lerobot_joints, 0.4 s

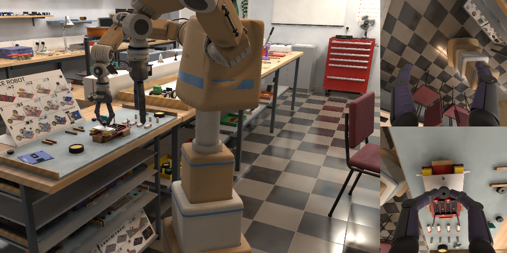R joints 100 29 -128 95 -56 6 -158, 402 -269 89, 0 0 -100, 69 -73 0, 18, tips 0 -17 145, 0 18 146. L joints 141 46 -124 129 -74 29 -104, 304 311 299, 0 0 -100, 0 -100 0, 126, tips 0 75 146, 0 -74 147. Torso joints 609. Base. Camera 407 1311 588, -23 -92 -32, -97 24 2
{"right_j1.pos": 100.5, "right_j2.pos": 28.7, "right_j3.pos": -128.0, "right_j4.pos": 95.4, "right_j5.pos": -56.1, "right_j6.pos": 5.8, "right_j7.pos": -157.9, "right_grip.pos": 14, "right_thumb_x.pos": 0.0, "right_thumb_y.pos": -17.0, "right_thumb_z.pos": 145.4, "right_index_x.pos": 0.0, "right_index_y.pos": 17.7, "right_index_z.pos": 145.8, "left_j1.pos": 141.2, "left_j2.pos": 46.4, "left_j3.pos": -123.8, "left_j4.pos": 128.7, "left_j5.pos": -73.9, "left_j6.pos": 29.3, "left_j7.pos": -103.8, "left_grip.pos": 100, "left_thumb_x.pos": 0.0, "left_thumb_y.pos": 74.6, "left_thumb_z.pos": 146.0, "left_index_x.pos": 0.0, "left_index_y.pos": -74.0, "left_index_z.pos": 146.6, "t1.pos": 608.8, "forward.pos": 0.0, "left.pos": 0.0, "turn_left.pos": 0.0}

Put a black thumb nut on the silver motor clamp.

{"right_j1.pos": 99.9, "right_j2.pos": 28.5, "right_j3.pos": -128.2, "right_j4.pos": 94.9, "right_j5.pos": -55.6, "right_j6.pos": 5.4, "right_j7.pos": -158.2, "right_grip.pos": 3, "right_thumb_x.pos": 0.0, "right_thumb_y.pos": -5.5, "right_thumb_z.pos": 141.3, "right_index_x.pos": 0.0, "right_index_y.pos": 0.2, "right_index_z.pos": 138.8, "left_j1.pos": 141.2, "left_j2.pos": 46.4, "left_j3.pos": -123.8, "left_j4.pos": 128.6, "left_j5.pos": -73.9, "left_j6.pos": 29.3, "left_j7.pos": -103.9, "left_grip.pos": 100, "left_thumb_x.pos": 0.0, "left_thumb_y.pos": 74.6, "left_thumb_z.pos": 146.0, "left_index_x.pos": 0.0, "left_index_y.pos": -74.0, "left_index_z.pos": 146.6, "t1.pos": 608.8, "forward.pos": 0.0, "left.pos": 0.0, "turn_left.pos": 0.0}
